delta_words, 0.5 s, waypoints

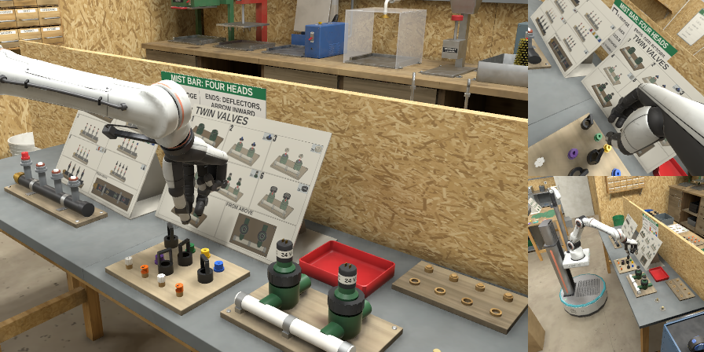R -157 471 1064, 0 100 4, 28 -4 96, 20, tips 22 46 177, 34 87 178, 8 87 178, -14 57 94, -30 55 84. Base. Camera 581, 0 35 94, 100 0 0

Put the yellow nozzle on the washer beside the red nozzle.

R right 36 down 24 near 28 tipaway 0 open 1t500500500m500500500r500500500l500501500 B500500500
